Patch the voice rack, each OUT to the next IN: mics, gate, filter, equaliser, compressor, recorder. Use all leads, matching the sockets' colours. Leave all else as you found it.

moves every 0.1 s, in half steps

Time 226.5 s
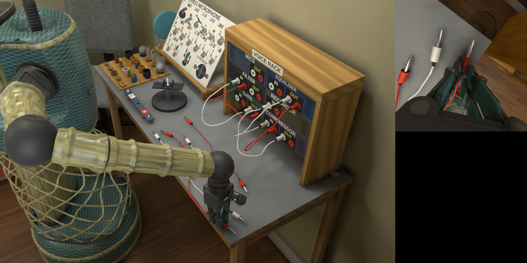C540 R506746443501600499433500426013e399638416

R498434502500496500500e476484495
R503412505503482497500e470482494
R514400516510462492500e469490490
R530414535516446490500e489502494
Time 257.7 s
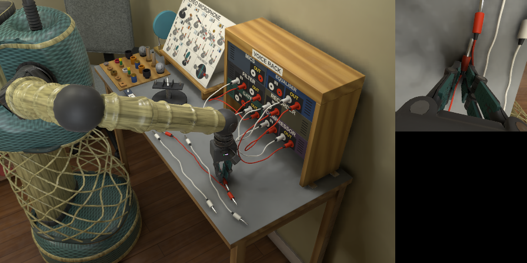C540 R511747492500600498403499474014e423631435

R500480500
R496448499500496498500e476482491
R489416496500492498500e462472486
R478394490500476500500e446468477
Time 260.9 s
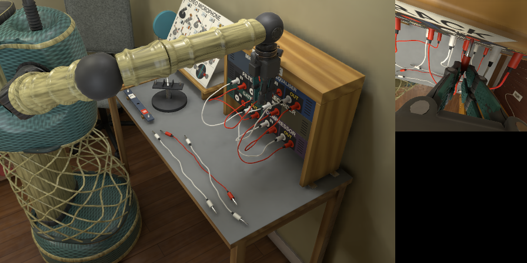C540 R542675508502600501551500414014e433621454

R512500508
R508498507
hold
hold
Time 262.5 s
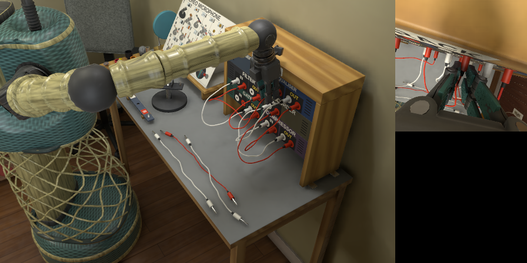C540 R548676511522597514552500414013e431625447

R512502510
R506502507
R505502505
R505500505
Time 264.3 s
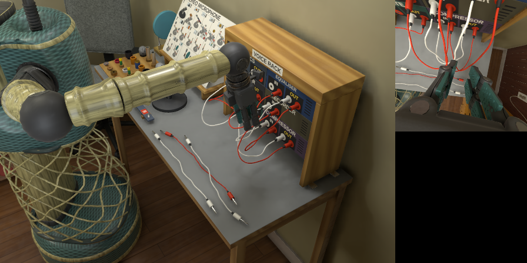C540 R527683483523597509536500407028e407629424

R460568418497572515500e472504481
R462570418497576517500e478506484
R469570421499576516500e487510486
R474576426501576516500e493516487
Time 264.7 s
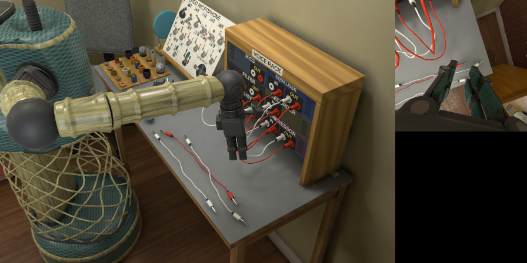C540 R520696467515599499488501401028e402630420

R479588437505576513500e502524489
R485600448505574513500e507526492
R493610465504558509500e518532496
R498610480503540505500e520536496
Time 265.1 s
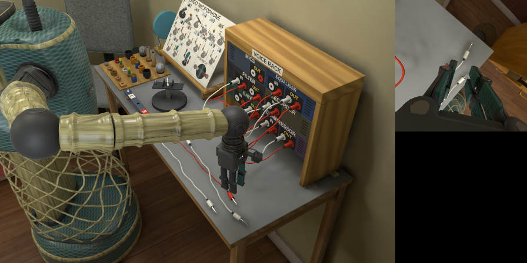C540 R516720454503600498435500424028e403636419

R498588490503520503500e518530496
R500558498e512520498
R500528502
hold
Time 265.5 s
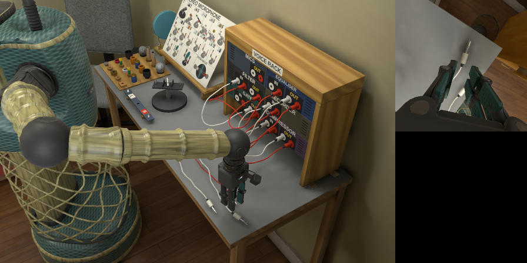C540 R516734452501600499428500431028e406641418

hold
hold
hold
R498512502
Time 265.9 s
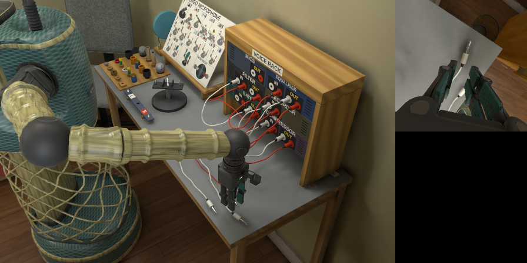C540 R516734452501600499428500430028e406641418

R498526500
R498538500498502500500
R500544500
R500540502e505520497
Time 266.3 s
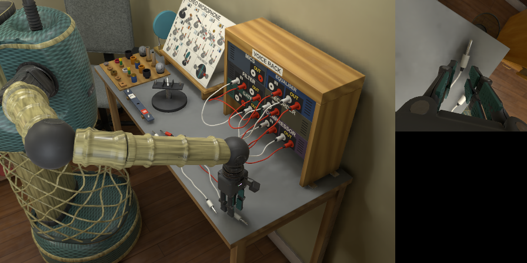C540 R516743452501600498428499431028e408643419

R500532500
R498522500
R500512502
R500506502
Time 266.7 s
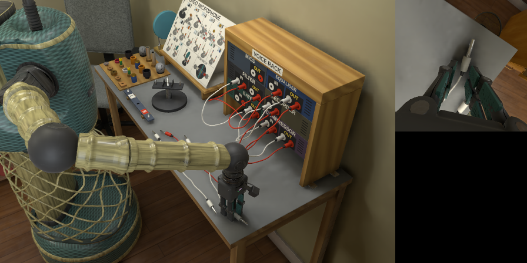C540 R516747452501600498428500431028e409646418

hold
hold
R500502500500500498472
hold
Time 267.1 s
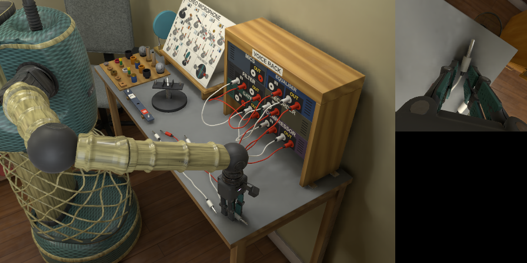C540 R516747452502600499428500431015e409646418

hold
hold
R498496500
R496486499
R489460498
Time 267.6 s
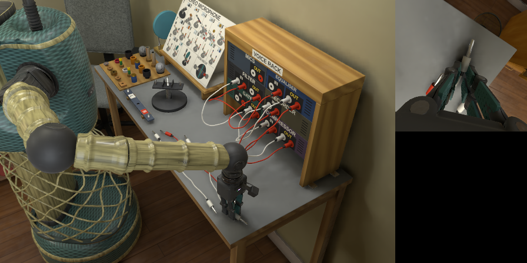C540 R516746452502600498428500431013e408645418

R481428496e467478489
R473404506e459470488
R468390521e460460494
R469390545500498502500e468454503
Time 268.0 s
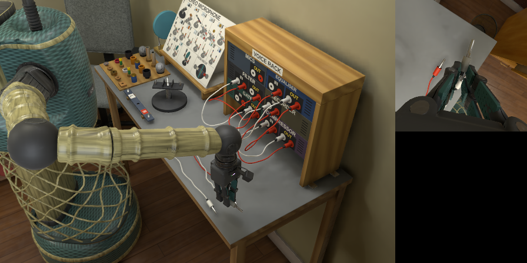C540 R510728453503600498428501431013e400639416

R469396568500494502500e480454510
R468408582500484502500e489456515
R468420593500470502500e495462515
R469426596500458502500e504468518
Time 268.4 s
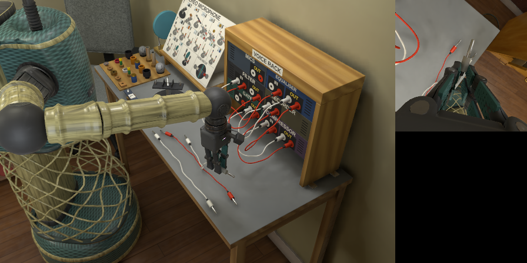C540 R504709467502600499434501425013e396630418

R469428596500452502500e506468519
R469428596500448502500e507468521
R471430596500446502500e511470524
R473428594500446500500e514470526
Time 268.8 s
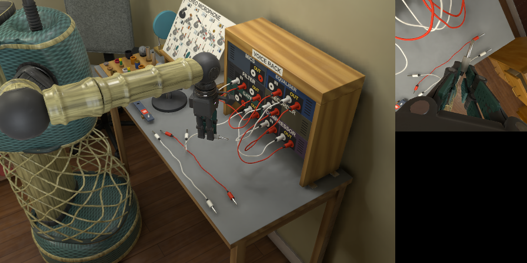C540 R497692489502600499470499405013e397623422

R473428594500446502500e516468527
R479434596500446502500e525468533
R493444604502446502500e538470543
R518468603502446502500e556478552
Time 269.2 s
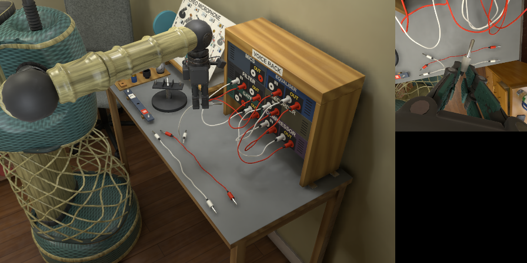C540 R492678510502600500510499400013e403616430

R547502596500446500500e578494559
R570536581500450500500e590514559
R585558564502458500500e589528555
R586566551502470500500e583534552
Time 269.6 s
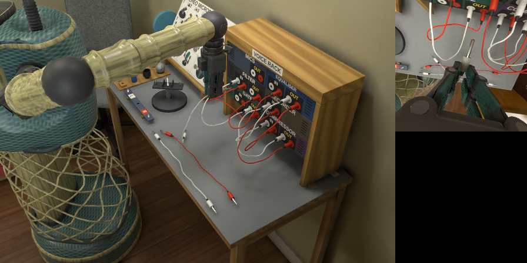C540 R506683528501600500545500411013e421617443

R579564543502484498500e572532548
R560550534e553524538
R537530521
R518514508500500498500
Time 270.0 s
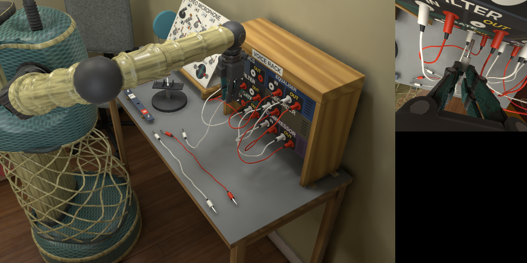C540 R519694536501600501551500414013e433622452

hold
hold
hold
R500500500
hold
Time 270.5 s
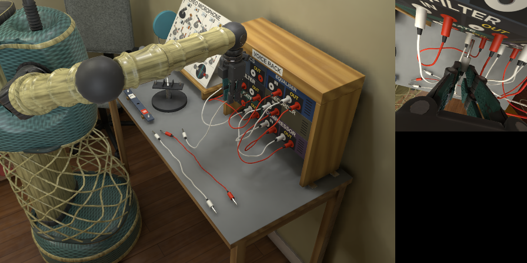C540 R520694536502600500552499414013e433622452

R500502500
hold
hold
hold
R505498505
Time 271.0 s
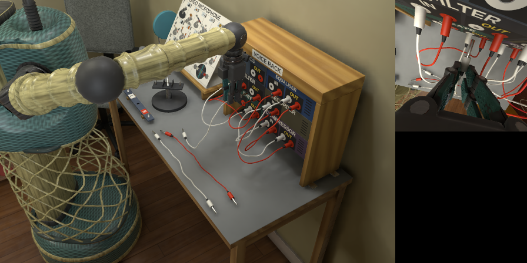C540 R520695536502600500552499414013e433623452

R512496508
R514498509
R512500508
R512504508
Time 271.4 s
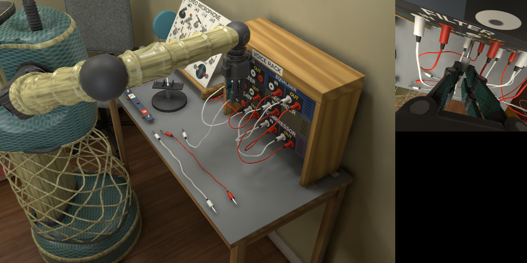C540 R523694537502600500551500414013e435623455

R512508510
R515506511
R512500508
R507498505
